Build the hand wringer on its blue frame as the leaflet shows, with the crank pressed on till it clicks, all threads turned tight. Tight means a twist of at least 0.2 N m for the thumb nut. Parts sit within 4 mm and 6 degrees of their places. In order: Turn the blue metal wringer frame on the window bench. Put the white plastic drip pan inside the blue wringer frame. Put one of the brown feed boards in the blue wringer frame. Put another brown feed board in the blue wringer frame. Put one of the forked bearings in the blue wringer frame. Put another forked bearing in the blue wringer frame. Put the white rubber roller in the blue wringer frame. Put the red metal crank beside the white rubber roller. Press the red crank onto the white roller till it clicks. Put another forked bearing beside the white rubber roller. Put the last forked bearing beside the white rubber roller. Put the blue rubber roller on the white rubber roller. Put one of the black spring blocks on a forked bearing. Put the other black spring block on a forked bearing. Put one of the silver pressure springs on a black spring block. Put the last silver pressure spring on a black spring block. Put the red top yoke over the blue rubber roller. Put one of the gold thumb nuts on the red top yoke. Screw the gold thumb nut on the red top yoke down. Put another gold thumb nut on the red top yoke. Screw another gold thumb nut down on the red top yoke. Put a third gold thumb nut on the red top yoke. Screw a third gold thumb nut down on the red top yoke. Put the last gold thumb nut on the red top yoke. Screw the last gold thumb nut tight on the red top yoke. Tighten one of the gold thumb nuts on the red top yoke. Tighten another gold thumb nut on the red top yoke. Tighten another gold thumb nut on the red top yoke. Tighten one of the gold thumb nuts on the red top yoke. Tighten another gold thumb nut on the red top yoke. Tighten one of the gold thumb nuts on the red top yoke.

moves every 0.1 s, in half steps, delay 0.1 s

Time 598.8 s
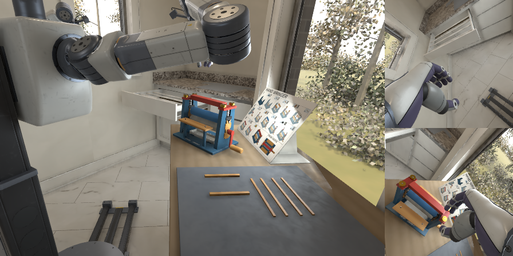C521 R513509464500600500563500578036t515521624i524572625m506573625r490540566l479539560e520490370 L358510546500600500472500404042t515482625i521425625m504424625r488424622l473422609e282503505

hold
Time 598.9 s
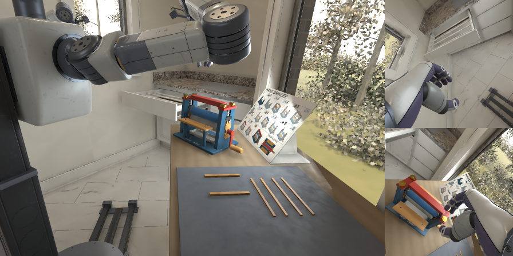C521 R513510464500600500563500578036t515521624i524572625m506573625r490540566l479539560e520490370 L358510546500600500472500404042t515482625i521425625m504424625r488424622l473422609e282503505

done
